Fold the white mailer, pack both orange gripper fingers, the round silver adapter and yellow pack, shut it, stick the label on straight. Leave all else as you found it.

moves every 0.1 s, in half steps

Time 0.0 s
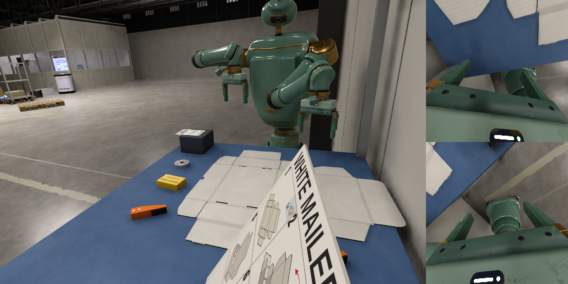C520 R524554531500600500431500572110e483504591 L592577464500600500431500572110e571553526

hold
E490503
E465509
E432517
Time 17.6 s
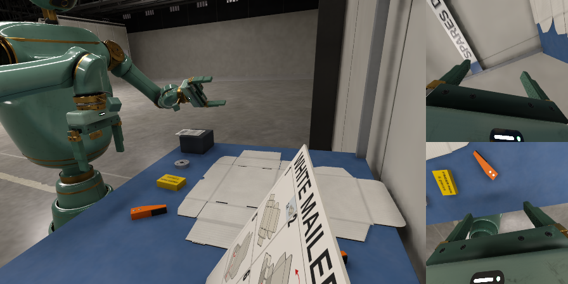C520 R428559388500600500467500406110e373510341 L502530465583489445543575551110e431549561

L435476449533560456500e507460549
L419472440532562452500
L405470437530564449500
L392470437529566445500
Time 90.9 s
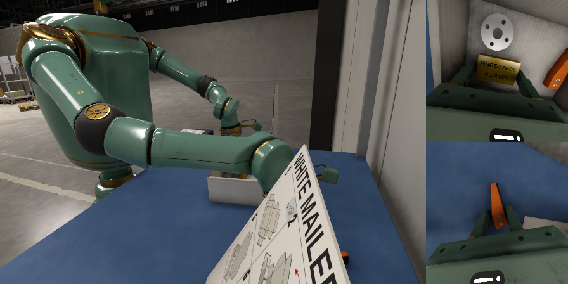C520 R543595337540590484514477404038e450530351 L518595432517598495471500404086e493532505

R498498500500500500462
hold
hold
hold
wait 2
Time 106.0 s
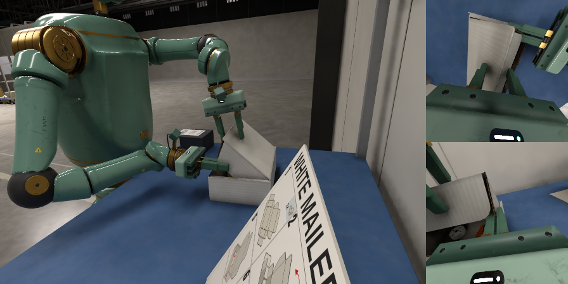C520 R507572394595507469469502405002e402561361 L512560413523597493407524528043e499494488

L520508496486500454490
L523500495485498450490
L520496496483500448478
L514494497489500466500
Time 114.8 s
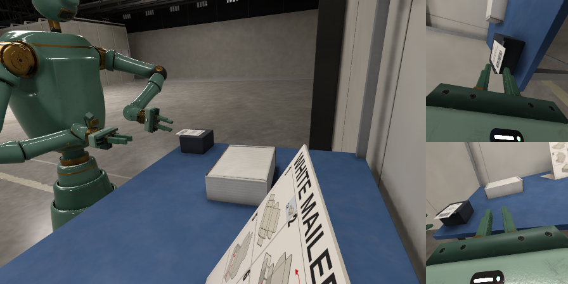C520 R419569459596508472472501404022e319560419 L450574512590523464479597508027e425519587

L541540482489502474500e477562486
L549522478495502487500e491526485
L547510481
L536502485
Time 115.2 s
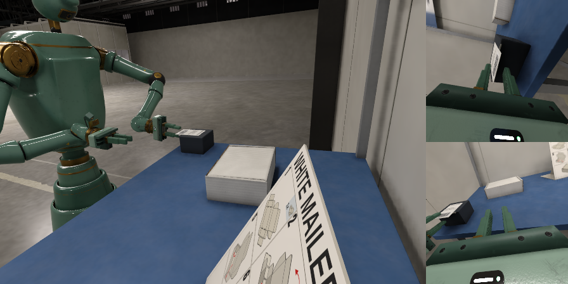C520 R419569459596508472472501404022e319560419 L460578508592513462488599505027e422527583

L521498492
L506498499500500500473
hold
hold
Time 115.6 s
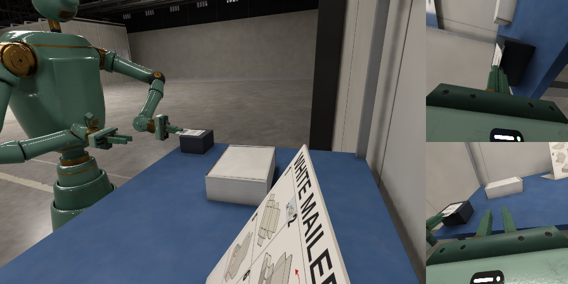C520 R419569459596508472472501404022e319560419 L461577507592512462489599504000e423526583

L500506500500500502500
hold
hold
L493494503
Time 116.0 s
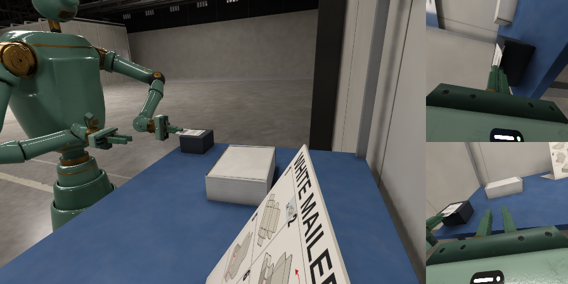C520 R419569459596508472472501404022e319560419 L461577507592511462490599504000e423526583

L485480507
L479466508
L481462508e507480515
L481462508
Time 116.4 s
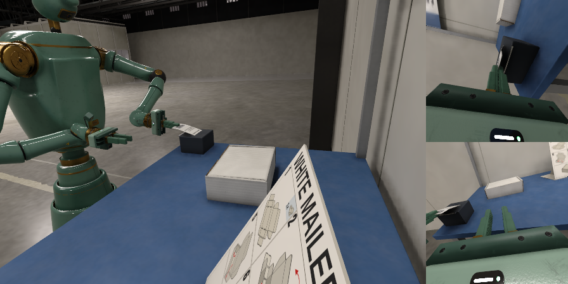C520 R419569459596508472472501404022e319560419 L458571509592512462489599505000e424524586

L477460508500500502500
L474458511
L474462511500500502500
L483476507
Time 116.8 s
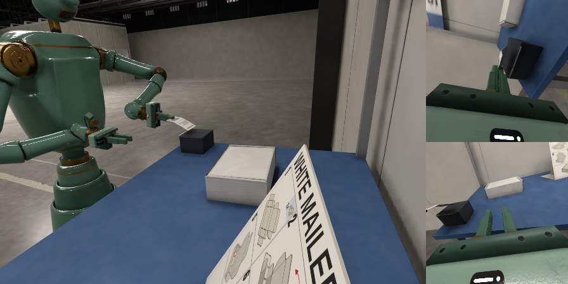C520 R419569459596508472472501404022e319560419 L452563511591514462487599505000e424521591

hold
L500498500
hold
L501496496
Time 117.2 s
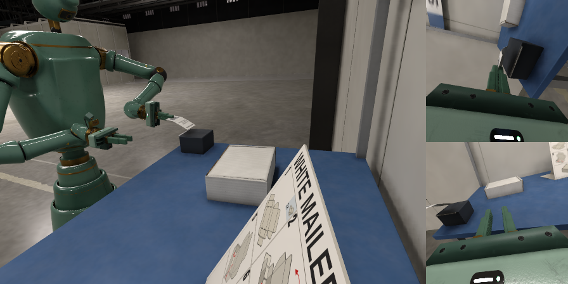C520 R419569459596508472472501404022e319560419 L452562511592514462487599505000e424521591

L508484476e508488478
L513468453500500502500e513480461
L518456433503500504500e513476449
L521452427503500504500e512476445
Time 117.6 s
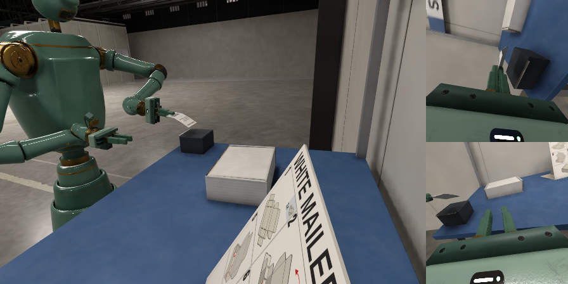C520 R419569459596508472472501404022e319560419 L455555500591516463486599506000e426518584

L517458438501500504500e509478449
L512470455e505482464
L506482477500500502500
hold
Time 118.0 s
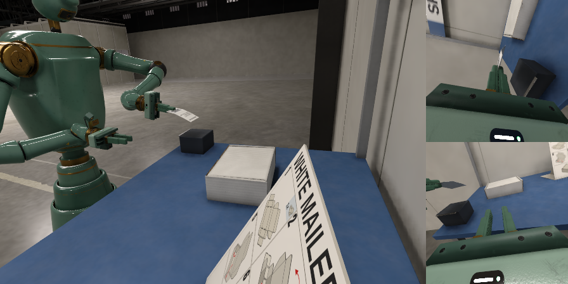C520 R419569459596508472472501404022e319560419 L458550492591517463484598506000e427514576

hold
hold
hold
B501498500
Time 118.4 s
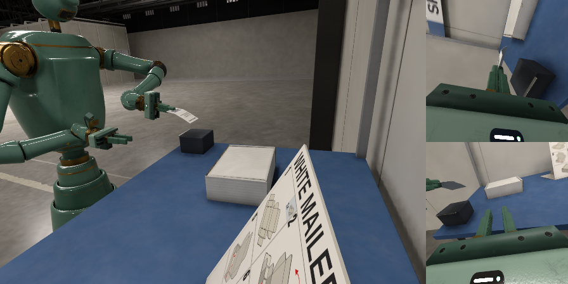C520 R419569459596508472472501404022e319560419 L458550492591518463484598507000e427514577

B504495501
L500500498 B508491501
B511488501
B514484502
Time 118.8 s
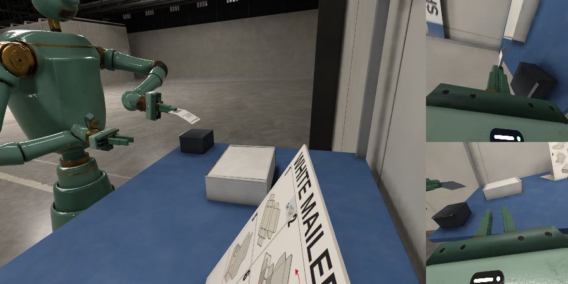C520 R422569454596508473472501404022e322560415 L461550488591518463484598506000e430514573

B517481502
B520478502
B523474503
B525472504
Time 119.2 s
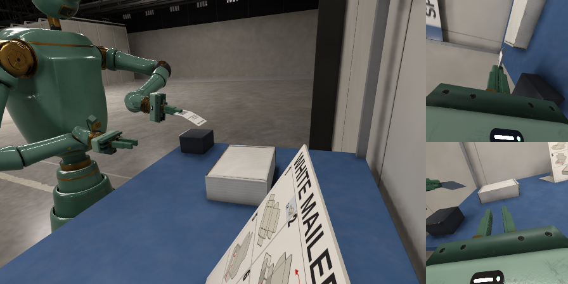C520 R429569444596508473473501404022e329560404 L468550477592518464483598506000e436514563

B527470504
B528468503
B530466503
B531465504
